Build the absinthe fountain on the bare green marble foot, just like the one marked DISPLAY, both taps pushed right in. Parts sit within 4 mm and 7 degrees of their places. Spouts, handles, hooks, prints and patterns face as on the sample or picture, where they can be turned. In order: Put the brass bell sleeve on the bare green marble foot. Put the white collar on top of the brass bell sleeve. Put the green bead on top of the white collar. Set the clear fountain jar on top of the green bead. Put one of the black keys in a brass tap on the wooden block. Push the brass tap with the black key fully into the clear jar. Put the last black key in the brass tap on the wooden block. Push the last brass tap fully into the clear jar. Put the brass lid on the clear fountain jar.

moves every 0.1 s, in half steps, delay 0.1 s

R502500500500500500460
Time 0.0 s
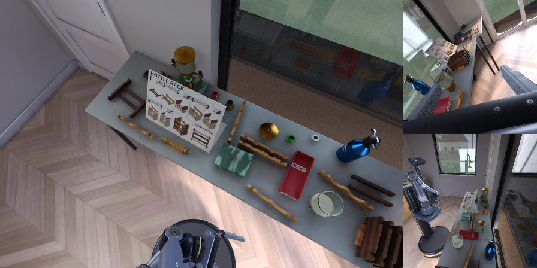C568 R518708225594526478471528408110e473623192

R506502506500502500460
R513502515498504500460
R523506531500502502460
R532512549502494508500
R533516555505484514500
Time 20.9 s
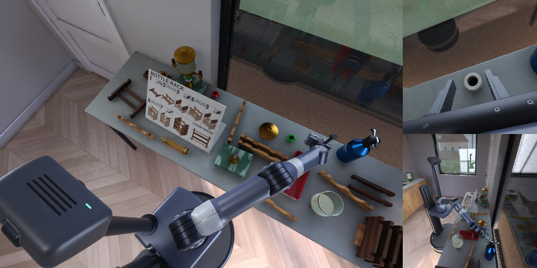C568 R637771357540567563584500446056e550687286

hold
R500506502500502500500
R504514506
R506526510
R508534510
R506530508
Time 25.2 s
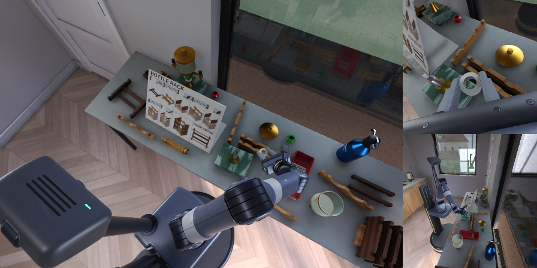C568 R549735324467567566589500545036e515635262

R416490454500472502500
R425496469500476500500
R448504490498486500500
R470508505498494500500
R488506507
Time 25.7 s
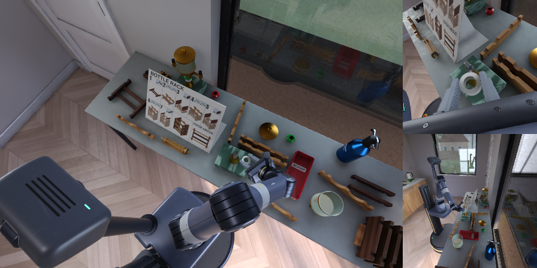C568 R533735318456567559581500559036e508631261

hold
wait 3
R500500500
R502500500
hold
hold
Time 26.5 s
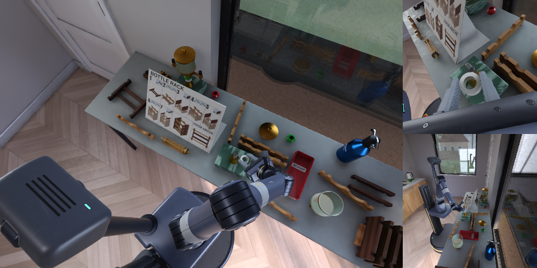C568 R533735318456567559580500559036e509631261

hold
R492500508
R483502521
R472504535
R466506542502498502500
R472516535
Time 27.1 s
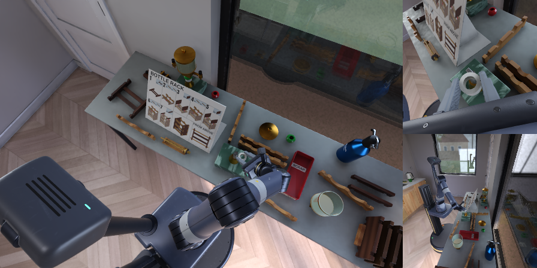C568 R528736324456567559580500560036e507631264

R483526523
R492530508
R498532500
R500536498
R500538498
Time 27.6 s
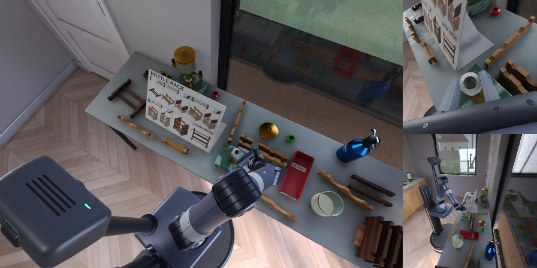C568 R525745329455566560580501560036e512635269

R500542498
R502544498
R502534498
R502522498
R502510498
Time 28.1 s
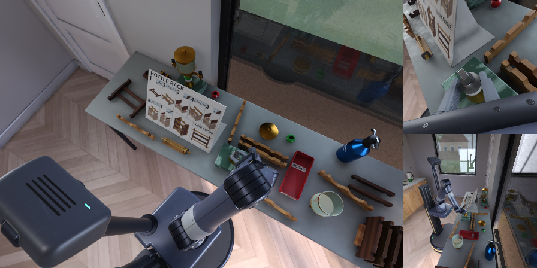C568 R525754329455566560580500560036e519640273

hold
hold
hold
R502498498500500498520
hold
hold
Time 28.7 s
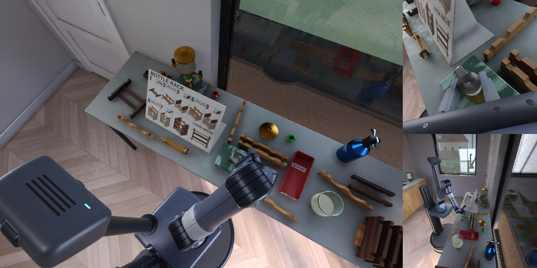C568 R525755329455567559580500560040e519641273

hold
hold
hold
R502494496
R508484490
